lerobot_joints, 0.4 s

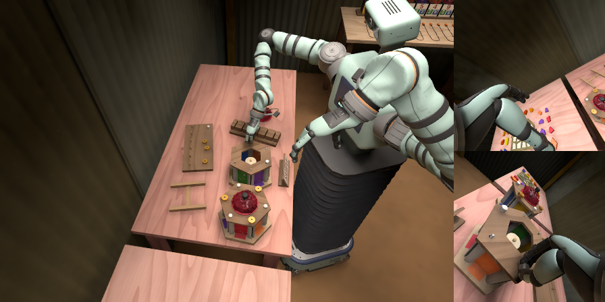R joints 71 70 -96 126 48 -44 65, 390 -168 1026, 4 -6 -100, 73 69 -1, 8, tips 12 27 104, 20 46 105, 6 49 104. L joints 119 86 -68 86 141 -123 72, 421 343 1529, 0 0 -100, -100 0 0, 81, tips 13 10 103, 18 -89 104, 3 -90 105. Torso joints 409. Base. Camera 685 683 1987, -13 -64 -76, -97 24 -3
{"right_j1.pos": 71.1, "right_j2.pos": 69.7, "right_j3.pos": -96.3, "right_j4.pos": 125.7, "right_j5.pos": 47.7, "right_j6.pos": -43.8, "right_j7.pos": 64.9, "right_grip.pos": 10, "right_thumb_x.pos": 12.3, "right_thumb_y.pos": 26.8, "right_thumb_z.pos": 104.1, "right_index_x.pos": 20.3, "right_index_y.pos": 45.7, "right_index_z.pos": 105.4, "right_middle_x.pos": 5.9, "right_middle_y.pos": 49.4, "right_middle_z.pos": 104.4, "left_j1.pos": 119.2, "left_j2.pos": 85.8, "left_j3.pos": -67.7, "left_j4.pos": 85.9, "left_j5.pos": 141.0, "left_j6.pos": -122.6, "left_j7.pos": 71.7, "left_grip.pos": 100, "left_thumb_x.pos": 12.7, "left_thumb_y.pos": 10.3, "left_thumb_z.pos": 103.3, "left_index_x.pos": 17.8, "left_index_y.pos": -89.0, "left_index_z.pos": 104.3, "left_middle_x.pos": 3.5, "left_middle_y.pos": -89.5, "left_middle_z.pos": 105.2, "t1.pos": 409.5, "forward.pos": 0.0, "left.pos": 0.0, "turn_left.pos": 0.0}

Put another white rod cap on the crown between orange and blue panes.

{"right_j1.pos": 70.3, "right_j2.pos": 69.3, "right_j3.pos": -96.2, "right_j4.pos": 125.2, "right_j5.pos": 46.8, "right_j6.pos": -43.6, "right_j7.pos": 65.1, "right_grip.pos": 0, "right_thumb_x.pos": 12.9, "right_thumb_y.pos": 30.8, "right_thumb_z.pos": 103.6, "right_index_x.pos": 19.8, "right_index_y.pos": 44.2, "right_index_z.pos": 104.9, "right_middle_x.pos": 5.7, "right_middle_y.pos": 47.2, "right_middle_z.pos": 103.7, "left_j1.pos": 119.2, "left_j2.pos": 85.8, "left_j3.pos": -67.7, "left_j4.pos": 85.9, "left_j5.pos": 140.9, "left_j6.pos": -122.6, "left_j7.pos": 71.7, "left_grip.pos": 100, "left_thumb_x.pos": 12.7, "left_thumb_y.pos": 10.3, "left_thumb_z.pos": 103.3, "left_index_x.pos": 17.8, "left_index_y.pos": -89.0, "left_index_z.pos": 104.3, "left_middle_x.pos": 3.5, "left_middle_y.pos": -89.5, "left_middle_z.pos": 105.2, "t1.pos": 409.5, "forward.pos": -0.1, "left.pos": -0.1, "turn_left.pos": 0.0}
